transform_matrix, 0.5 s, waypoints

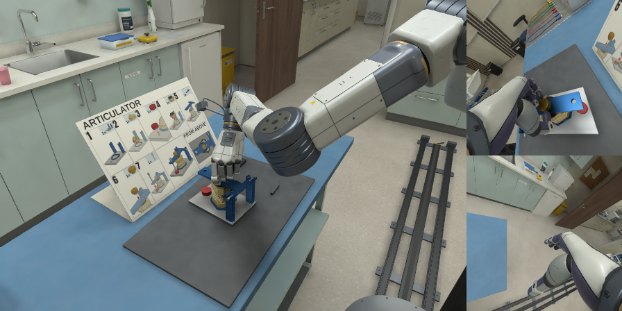R 583 2 538, 0 0 -100, 100 0 0, 96, tips 15 -12 123, 21 106 124, 4 106 125, -13 107 122, -28 104 102. L 347 551 101, 0 0 -100, 76 -64 1, 19, tips 17 -23 107, 17 -71 107, 6 -43 74, -10 -40 66, -21 -39 59. Base. Camera -317 792 630, 78 -32 -54, -38 -92 0
right matrix: 0.000 1.000 0.000 0.583 1.000 0.000 0.000 0.002 0.000 0.000 -1.000 0.538; gripper: 0.096; thumb: 0.015 -0.012 0.123; index: 0.021 0.106 0.124; middle: 0.004 0.106 0.125; ring: -0.013 0.107 0.122; little: -0.028 0.104 0.102
left matrix: 0.645 0.765 0.004 0.347 0.765 -0.645 -0.004 0.551 -0.001 0.006 -1.000 0.101; gripper: 0.019; thumb: 0.017 -0.023 0.107; index: 0.017 -0.071 0.107; middle: 0.006 -0.043 0.074; ring: -0.010 -0.040 0.066; little: -0.021 -0.039 0.059
base: 0.000 0.000 0.000

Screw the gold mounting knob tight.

left matrix: 0.648 0.761 0.005 0.349 0.761 -0.648 -0.002 0.552 0.002 0.005 -1.000 0.101; gripper: 0.012; thumb: 0.018 -0.028 0.107; index: 0.018 -0.067 0.108
